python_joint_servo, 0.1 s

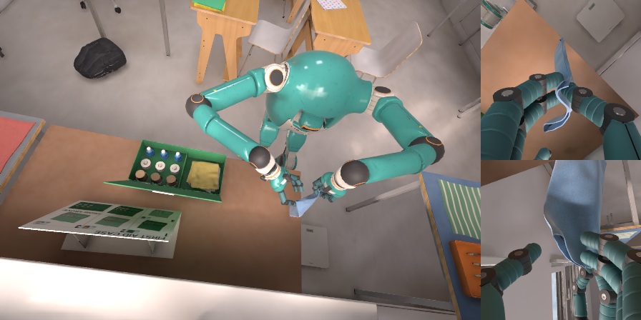R joints 79 75 -43 115 106 -47 -110, 520 -80 274, 25 77 -58, -95 31 1, 42, tips 0 -30 146, 12 29 147, -12 29 147. L joints 134 38 -86 80 -65 97 110, 495 11 293, -9 11 -99, 76 65 0, 0, tips 0 9 146, 12 -5 147, -12 -6 148. Torso joints 394. Base. Camera 798 -401 1028, -45 12 -89, -11 98 18
right.servo_j([1.386, 1.311, -0.750, 2.008, 1.844, -0.816, -1.917])
right.gripper.move(0.042)
right.move_thumb(0.000, -0.030, 0.146)
right.move_index(0.012, 0.029, 0.147)
right.move_middle(-0.012, 0.029, 0.147)
left.servo_j([2.330, 0.672, -1.503, 1.395, -1.139, 1.687, 1.912])
left.gripper.move(0.000)
left.move_thumb(0.000, 0.009, 0.146)
left.move_index(0.012, -0.005, 0.147)
left.move_middle(-0.012, -0.006, 0.148)
torso.move(0.394)
base.move(0.000, 0.000, 0.000)

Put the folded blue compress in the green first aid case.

right.servo_j([1.398, 1.267, -0.777, 1.990, 1.795, -0.806, -1.894])
left.move_thumb(0.000, -0.002, 0.142)
left.move_index(0.012, 0.003, 0.144)
left.move_middle(-0.012, 0.004, 0.144)
